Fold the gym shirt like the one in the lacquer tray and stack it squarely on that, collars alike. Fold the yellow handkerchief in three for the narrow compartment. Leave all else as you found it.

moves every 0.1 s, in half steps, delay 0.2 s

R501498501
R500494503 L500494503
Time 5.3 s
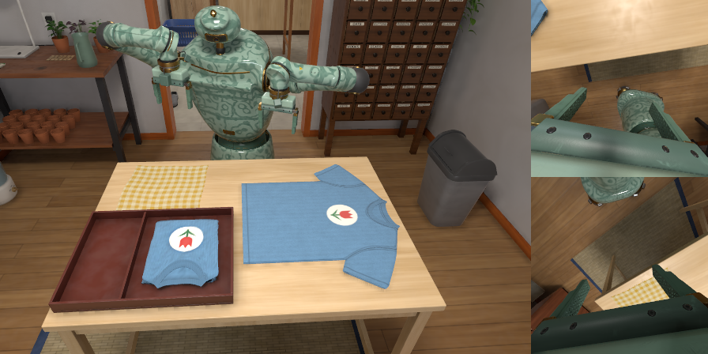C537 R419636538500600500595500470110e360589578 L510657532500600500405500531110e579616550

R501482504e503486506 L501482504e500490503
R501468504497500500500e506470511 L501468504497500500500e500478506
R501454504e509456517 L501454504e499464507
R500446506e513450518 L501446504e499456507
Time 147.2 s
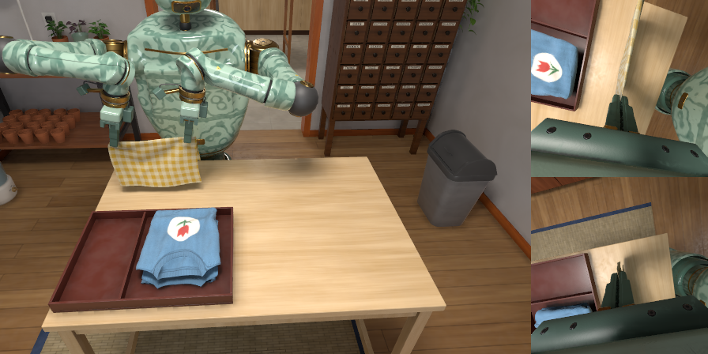C537 R392632464476597499491499600002e334576472 L442632470481598498490500600002e522600467

R503478462499486504500 L497478483499486504500e500472500
R505472449499480504500 L495472479499482504500e499468499
R504470438499476504500 L492470476499478504500
R503474433499474504500 L491474475500474506500
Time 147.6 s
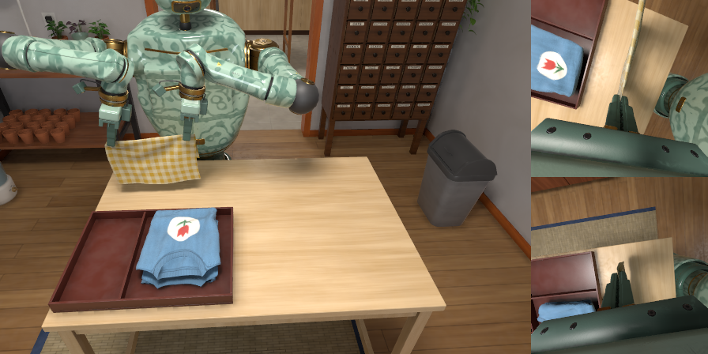C537 R392628459474596496483499599002e335573472 L442628468479598496483500599002e523599467

R506478431496474504500 L490478473499474504500
R506484431496472504500 L487486473499472504500
R506490428497470506500 L483490475497470506500
R506492425497468506500 L480490475497468506500
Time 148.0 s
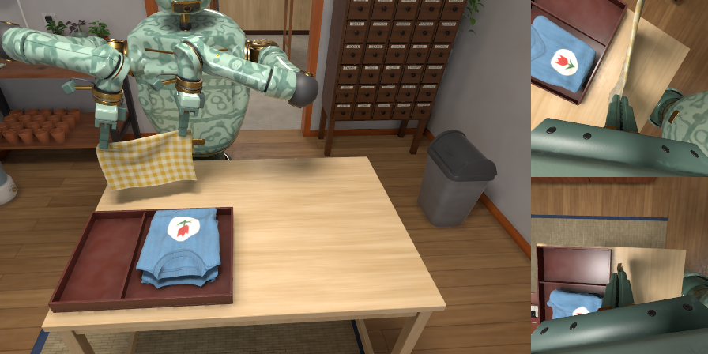C537 R393622445472596490465500594002e340567471 L440622463478597492466500594002e522593466

R507494423496468504500 L477494475497468506500
R507496426496468504500 L475496474497468506500
R507500426496468504500 L474498472496468504500e476474496
R510500426494466506500 L473498471497468506500
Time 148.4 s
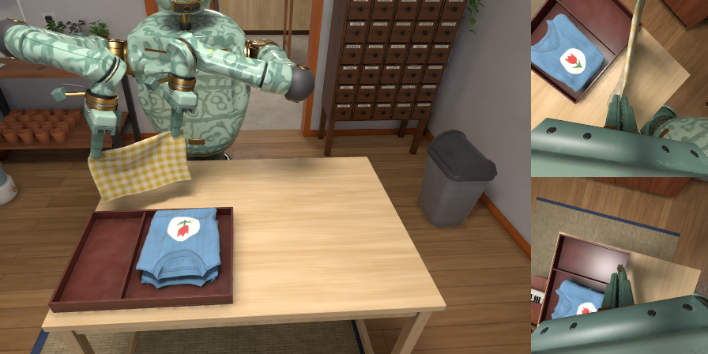C537 R394620430472594482445499583002e345565469 L436620458477596485445500583002e519589466

R511502428493466504500 L470500468497470506500
R514502428494468503500 L468500467497468506500
R513504429496468501500 L468502467497468506500
R514504428497466503500 L467502465497468506500
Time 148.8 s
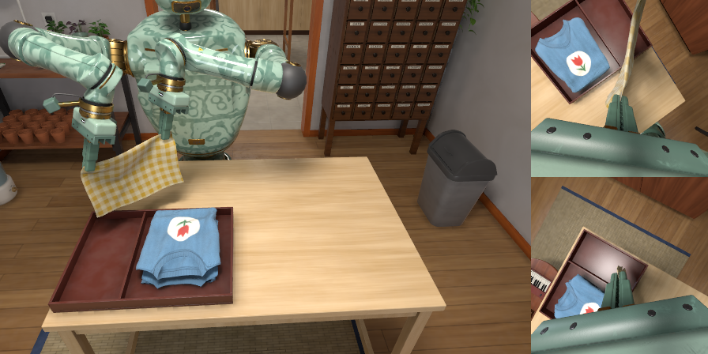C537 R396620416474592472426499568002e350566467 L430620452478595478427499569002e513587465

R516506429496468501500 L465504461497470506500
R517506430496468501500 L464504460497468506500
R517506433496468501500 L464504460497468506500
R519508435494466500500 L464506457496468504500
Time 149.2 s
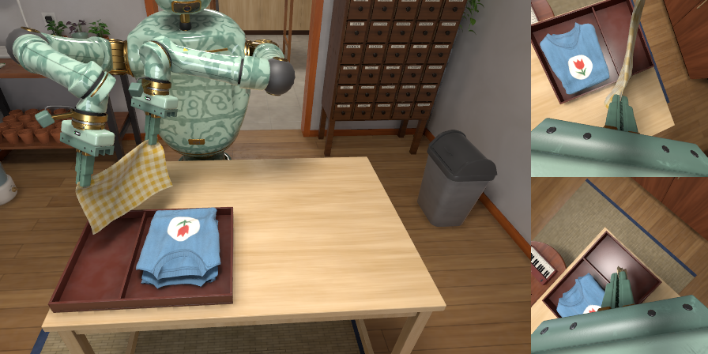C537 R398620401480591465413499549002e354569464 L422620445481594472413497550002e506584464

R520510433494466500500 L464510457496468504500
R520514436494468500500 L462512455496470504500
R521518440494468500500 L462514455496470504500
R523522444494468500500 L462518455494470506500
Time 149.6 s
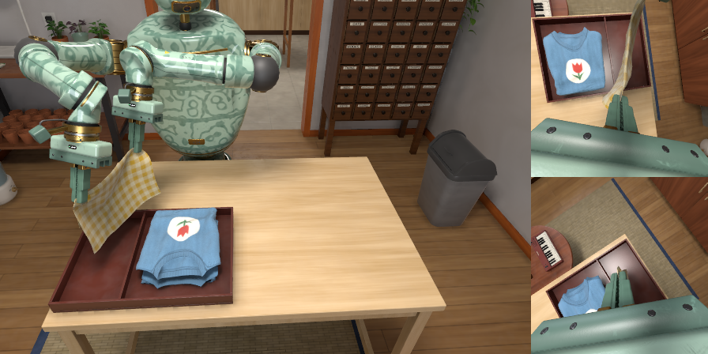C537 R402621388488590458403499526002e359573461 L415621437485593466404495528002e496582464

R523530450497468500500 L464528460496470504500
R523536456497470500500 L468536464496470504500
R519534466496478499500 L477534472497478503500
R515528476499484499500 L483526481499486501500
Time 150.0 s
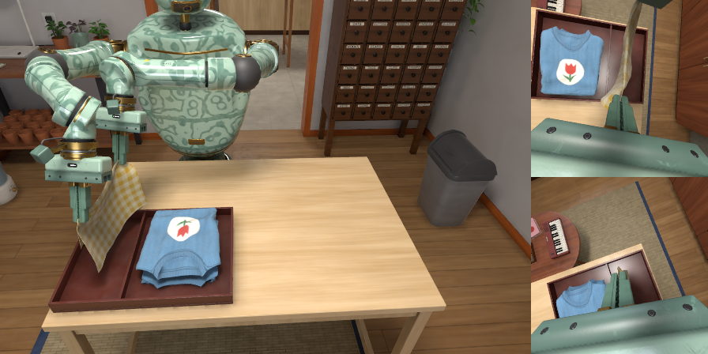C537 R406626378498589454400499503002e365579458 L407625429491592461400493506002e484582465

R508516486 L491516489499492501500
hold
R503502494499500499500
R501502493 L499502496
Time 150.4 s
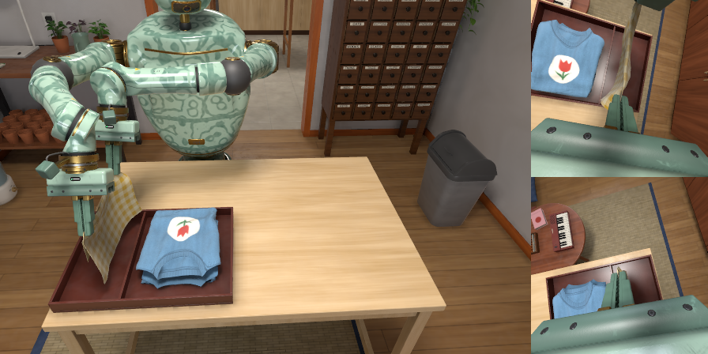C537 R408630375503589454400500494002e367584457 L404630426494591458400492496002e478585465

hold
hold
hold
hold
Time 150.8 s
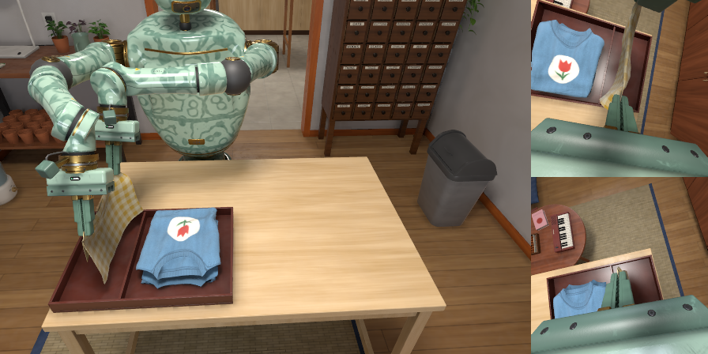C537 R408630375503588453400500494002e366584457 L404630426494591458400492496002e478585465

hold
hold
R498504490504500501500 L496504493504500501500
R496504487507500501500 L493506490507500501500
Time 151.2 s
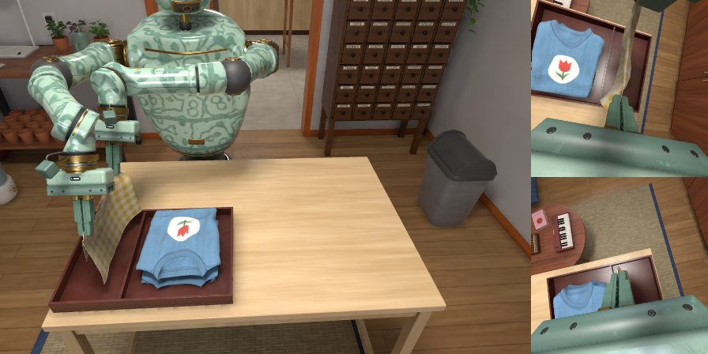C537 R408630375503588453400500494002e366584457 L404629426494591458400492496002e478585465

R494510483510500501500 L490512490510500504500
R493514482511500500500 L490518490513500507500
R495522482514500500500 L494524492516502507500
R501526484514498500500 L498528493514502505500
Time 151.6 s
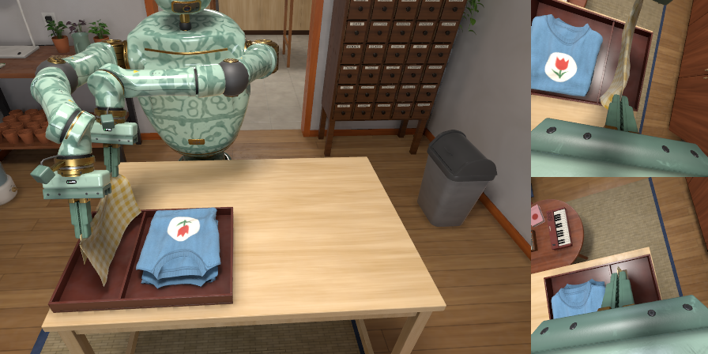C537 R407631374503591458400500494002e370585457 L403631425492593464401490496002e476586466

R505526486511498500500 L500526494511500505500
R505520486508500500500 L500520494509500503500
L500512494
hold
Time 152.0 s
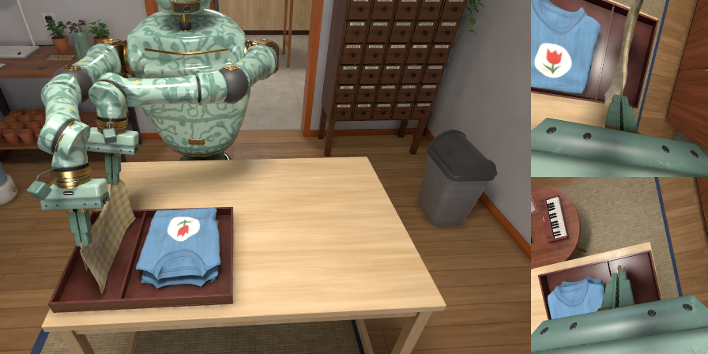C537 R406636373504594466400501493002e378588456 L403635424488596473401486495002e476590465

R501502484
hold
hold
hold
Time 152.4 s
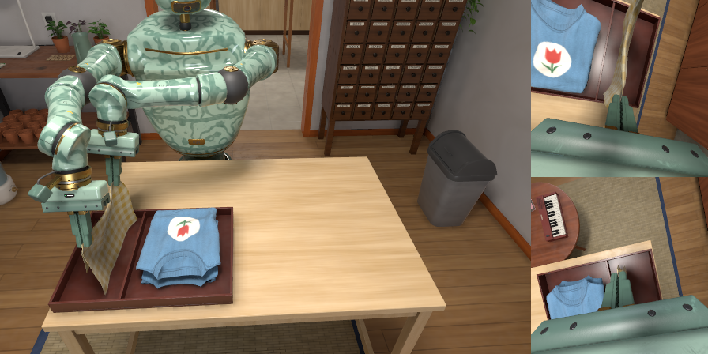C537 R406636374504594467400501493002e381590456 L403636424488596474401487496002e476591465

R502502483
R501502482
hold
hold
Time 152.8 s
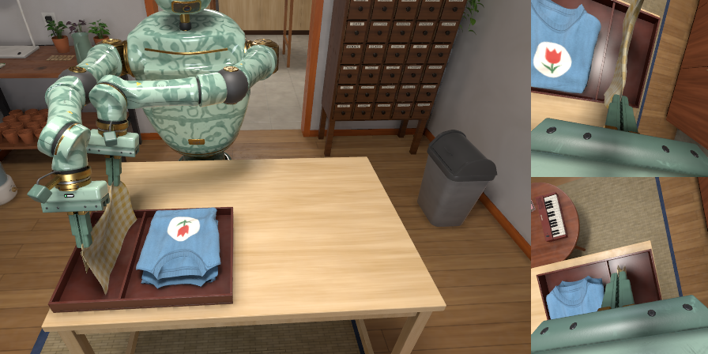C537 R406636373503594467400501493002e381590456 L403636424488596474401487496002e476591465

hold
R504504484
R507508484 L499508496
R507512484 L500514497
R507518484501500499500 L499520496500500503500
R503524486 L497524494
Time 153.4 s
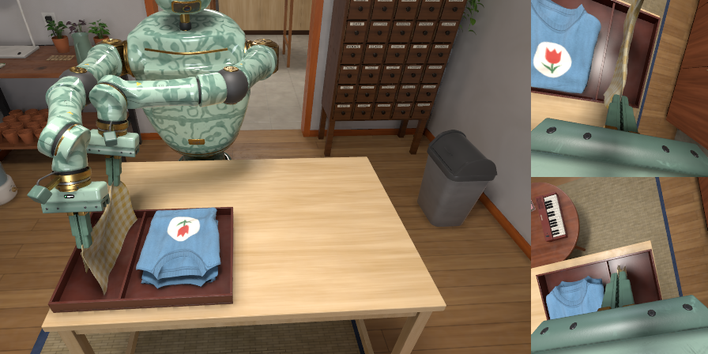C537 R406637373503594467400501493002e382590456 L403637424488596474401487496002e476591465

R493526485 L489526495499500504500
R484524485 L480526495
R481524485501500501500 L474524495497502503500
R481524485 L476522493496502504500
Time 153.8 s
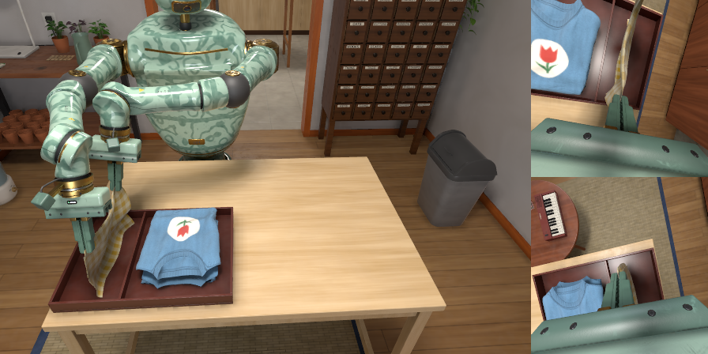C537 R406641373504594467400502494002e380592456 L403641424487595473401485496002e477594465

R484524485 L477524495497500506500
R483524486499500501500 L477524495499500507500
R478522485 L476522493497500506500
R478522485499500501500 L476522493497500506500
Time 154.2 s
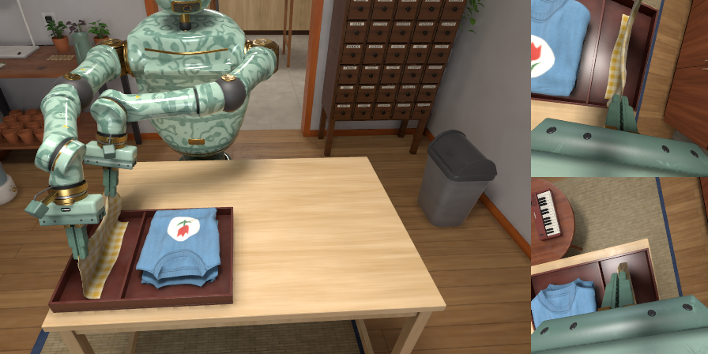C537 R402645373503595468400501494002e377594456 L398645424484594472402482497002e474597466

R481524488 L477524495497500506500
R481524488499500501500 L477524495497502506500
R480524486 L477524492497502506500
R480524486 L477522492499500504500
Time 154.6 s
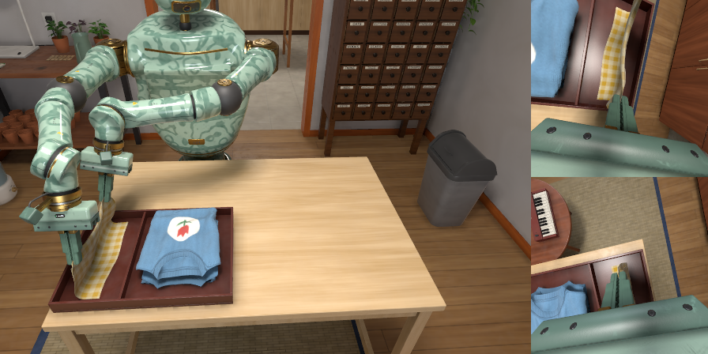C537 R397650373503594466400500494002e372596456 L394649424480593470402478497002e471600467

R481522488 L477522495499500504500
R481522488500500500500 L477524495497500506500
R480524486 L479524493
R483522486499500501500 L479522493499500504500
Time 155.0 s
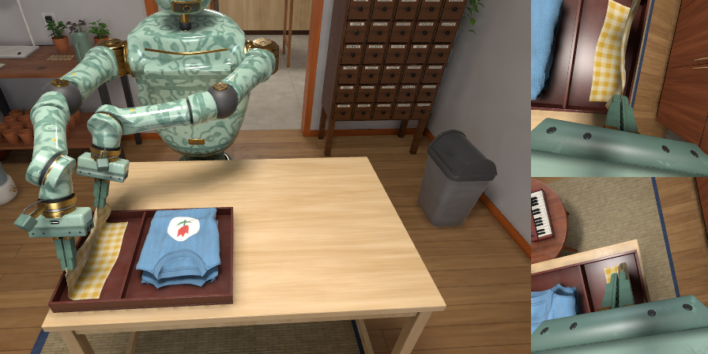C537 R393654373502594466400500494002e368598456 L389654423477592469403475498002e468604468

R487518488 L481516493
R493514487 L487512493499500501500
hold
R500504489
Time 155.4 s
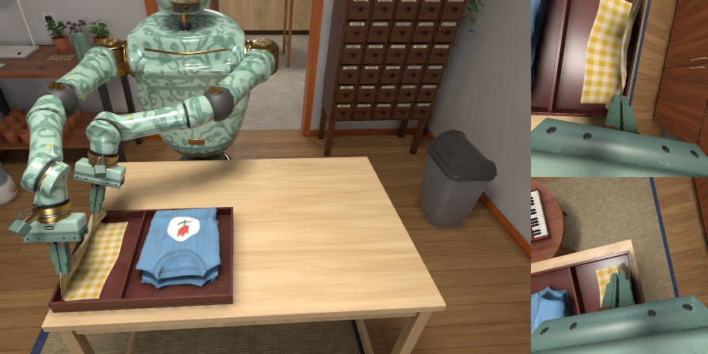C537 R389658373502594465400500494002e366600456 L386658423474591468404472498002e465606469

hold
hold
R501504487
hold
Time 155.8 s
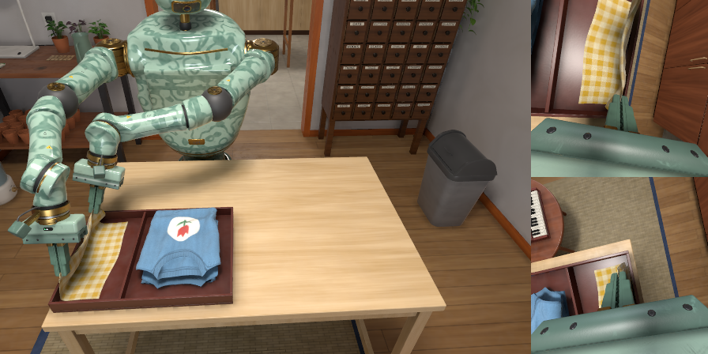C537 R388658373502594465400499494002e366600457 L385658423474591467404472499002e465606470

R503506489 L499504496
R505508489 L501506496
R510510487499500501500 L504512496
R515514487 L508516494
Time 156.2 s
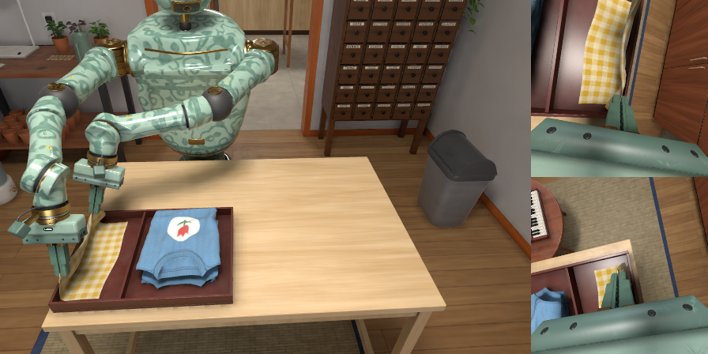C537 R388658372502594465400500494002e366600457 L385658423474591467404472499002e465606470

R520518488499500504500 L511518497
R520518488 L513518496501500499500
R520518488499500504500 L514518497
R520518488499502504500 L514516497
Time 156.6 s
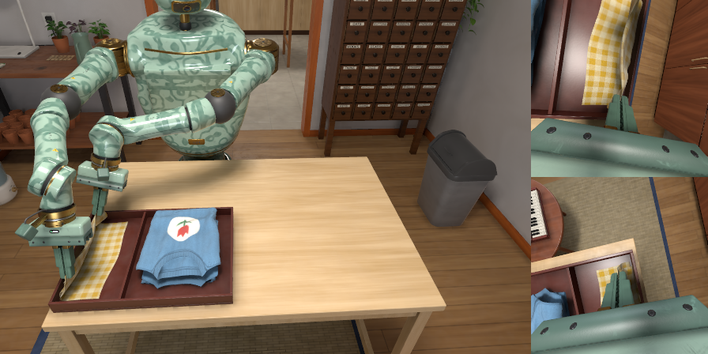C537 R391661372500593464400498494002e368601456 L387660423474591467404472499002e467608469

R520518488500502506500 L514518497
R521520490 L513520496501500499500
R520520488501500504500 L513520496
R520522488500500506500 L513522496
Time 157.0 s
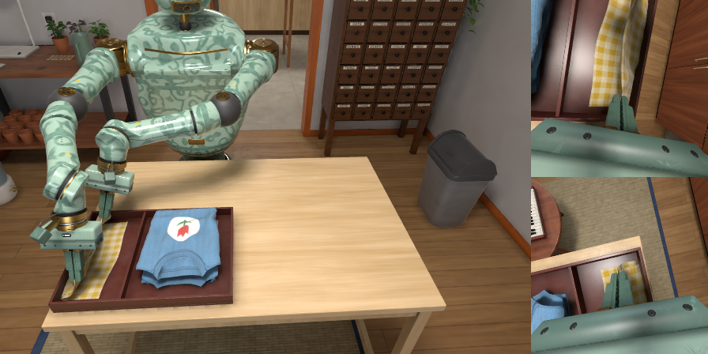C537 R395663373497593463400495495002e372603456 L391663424474591467404473499002e471609468

R518520487 L514522497499500499500
R517522486499500504500 L513522496
R517524486 L510522496
R517524486500500503500 L508522497
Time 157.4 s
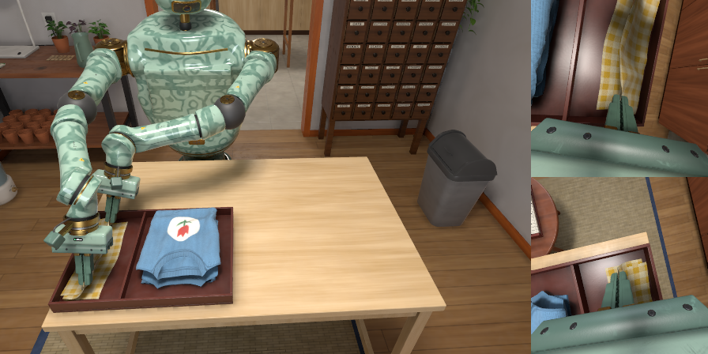C537 R399667373494593463400492495002e377605456 L394667424475591467404474499002e474611467

R514520486500500503500 L508520497501500499500
R512516484500500503500 L507516496
R508512483 L503512494
hold
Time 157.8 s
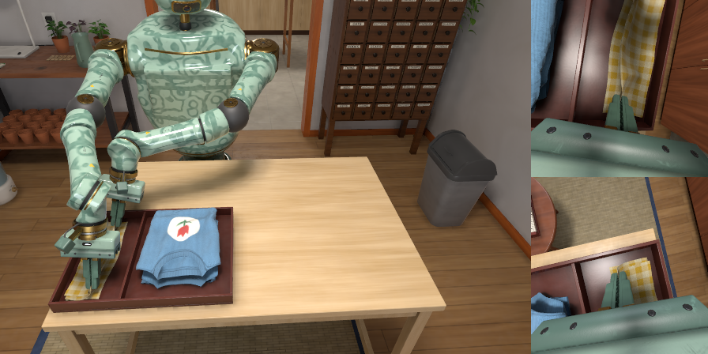C537 R401671373492593463401490495002e381608457 L396671424476591467403474499002e476613467

hold
hold
L497504497e508506500
Le507532507
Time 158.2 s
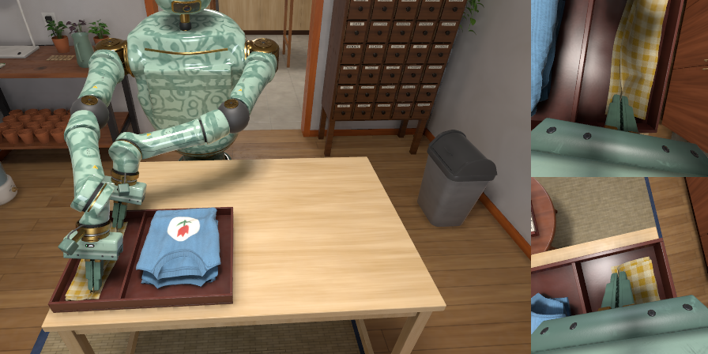C537 R402672373491593463401489496002e383609457 L397672424476592467403475499002e476614467

L497506497e504550513
Le499556518
Le493558524
L499506496e488556530
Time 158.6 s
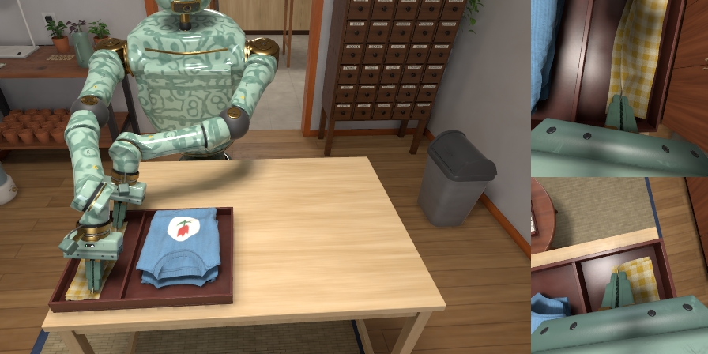C537 R402672373491593463401489496002e383609457 L397672424476592468403474499002e476620469

Le482554533
L497506497500500500500e475552537
R502506483500500500507 L497508497501500499510e475546537
R504508482 L500508497500500497508
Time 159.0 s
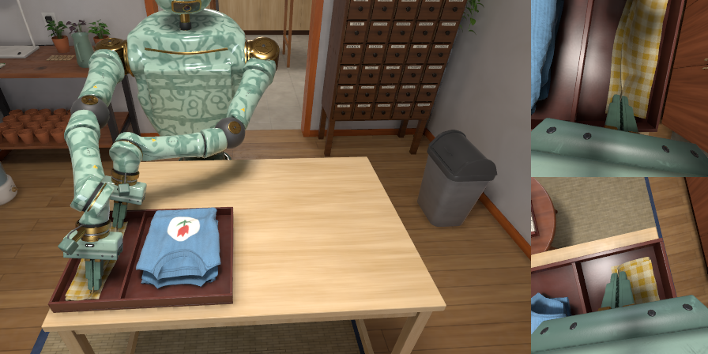C537 R402672373492593463401489496002e383609457 L397672424476591467403474499002e472632475

R507508481501502499522 L503508497499498499523
R518506484503500494500 L514504497
R527502484503498491503 L521502498499500501518
R529498484501498490500 L523496500
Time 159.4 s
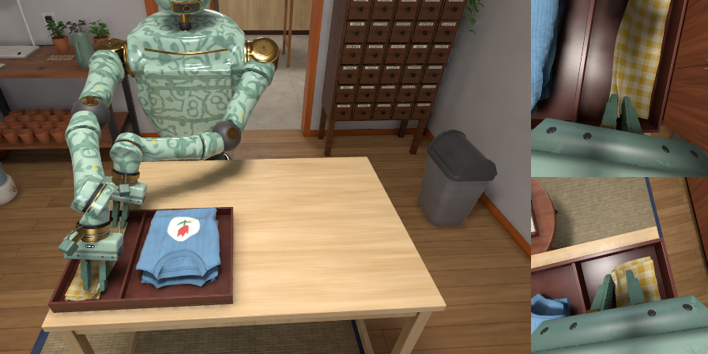C537 R402672373492593463401490496024e384609457 L398672424477591467403475498009e469637479

R528494482500498492500 L523492497499500499519
R519488483500498492500 L516488498
R511484486501500493500 L508486497499500499500
R505480489501500496500 L501482499499500499500e506498497
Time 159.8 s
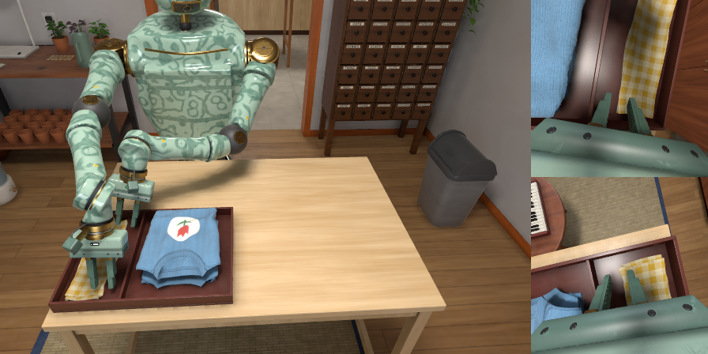C537 R408670373499593464400497494027e384608457 L403670424477591466403475498028e474640479

R504478490501500496503 L500478500
R501476490 L499476501499500496500
R501478493500498497500 L499476501
R498478493500498497500 L497478500499498499500
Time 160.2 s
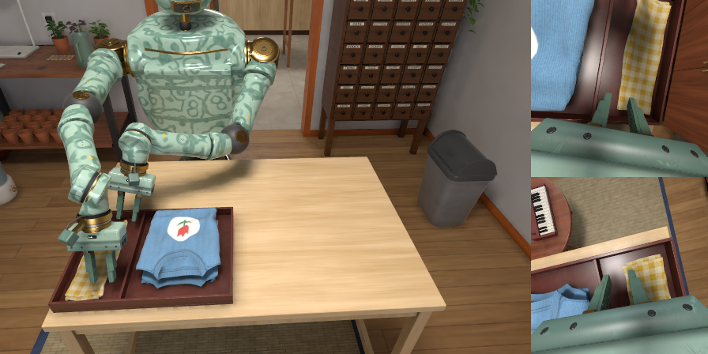C537 R408665374502593464400501495030e380605456 L404665425478591464403475498028e475639478

R500476494 L499478501499498499500
R500478494 L497478503499500496500e496492496
R499476496499500499500 L497478503499500496500e500486492
R494480497 L499480501e501484490
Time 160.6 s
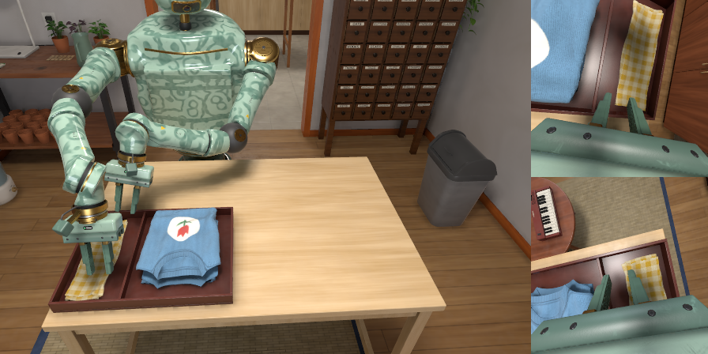C537 R408659375504593464400502494030e374601456 L404659426479591463403477498028e474637478

R496482496501500499500 L499482501500498497500e501486493
R497486494 L497486500e499492496
R498492493 L497492500
R498498493 L497498497500500500500
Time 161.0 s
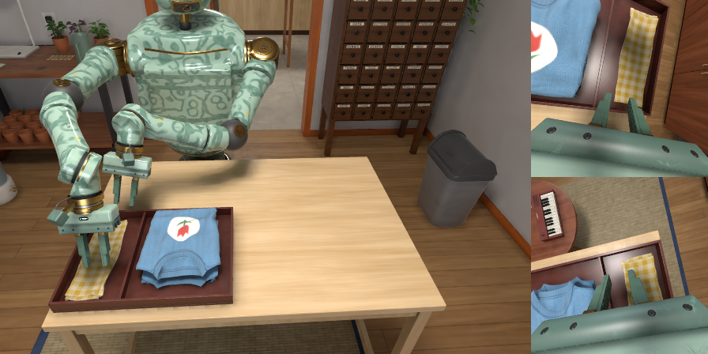C537 R406654376505593463400503494030e370597456 L404654428482591462402479497028e475634475

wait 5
R503504491
hold
hold
R500500494500500500503 L500504497500502500505
R494492503500502500500 L504494504500504497500
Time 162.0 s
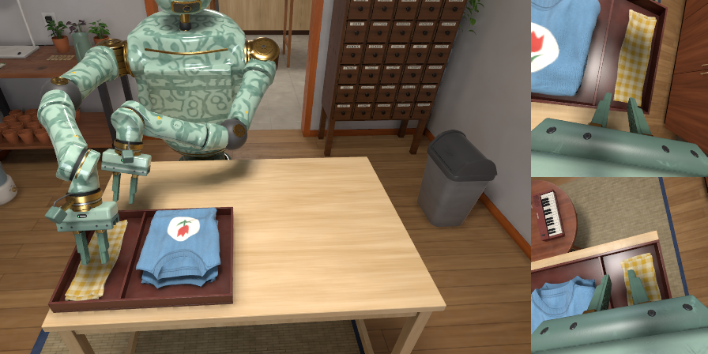C537 R406653377505593464400503494030e369596456 L404653428482591462402480498028e474633475

R486482512501506499507 L509482514500510494510e513492493
R478468526504510499500 L516468529500516492500e524482484
R471456539504514499507 L525460541501522490506e536468474
R466456550506518497500 L533458546501526487500e547458468
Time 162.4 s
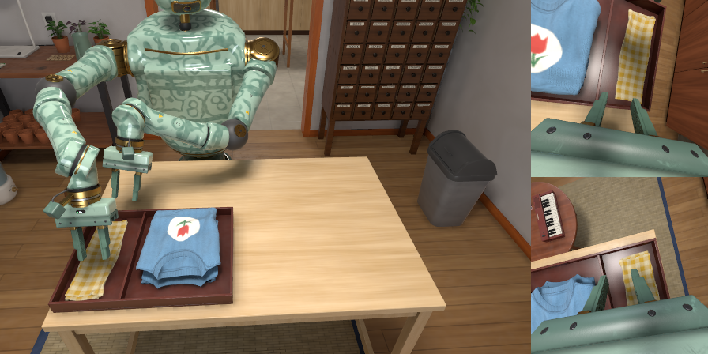C537 R405651379505593464400503496040e365594457 L405651430482591462402481501040e475632474

R460462556506520497506 L541462547504528487506e557442464
R459470560507522498500 L548470549504528487500e562442468
R459472566510524498505 L553474548505528489505
R459476569510524498500 L556478548505528489500
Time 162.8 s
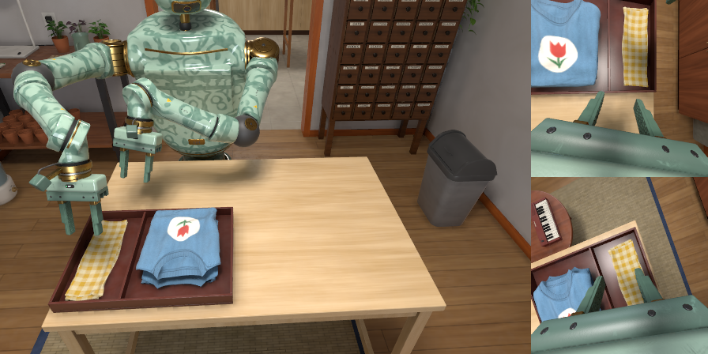C537 R397642390502594466400505508053e351586461 L412642440483592465402489519052e485626469

R458478570510526498504e434456545 L560478547507530487505
R456482574510528498500e434464548 L563482547508530489500
R458484576510528498503e436472549 L565484545507530490500
R459488574510526498500e437478551 L566488544507528490500
